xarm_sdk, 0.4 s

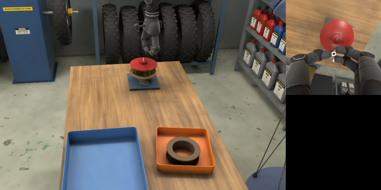R 748 -443 169, -1 1 -100, 10 -100 -1, 5, tips 0 -16 158, 15 12 160, -15 12 160. Camera 1122 793 805, -22 -80 -56, -97 25 3
arm.set_servo_cartesian([747.7, -443.1, 168.8, -179.5, 0.7, 5.6])
arm.set_gripper_position(31)
arm.move_thumb(0.0, -16.0, 158.3)
arm.move_index(15.2, 12.2, 159.9)
arm.move_middle(-15.2, 11.8, 160.2)

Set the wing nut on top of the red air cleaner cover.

arm.set_servo_cartesian([779.0, -448.9, 153.0, -180.0, -0.1, 7.6])
arm.set_gripper_position(0)
arm.move_thumb(0.0, -13.1, 157.1)
arm.move_index(15.2, 9.5, 158.4)
arm.move_middle(-15.2, 10.6, 159.3)
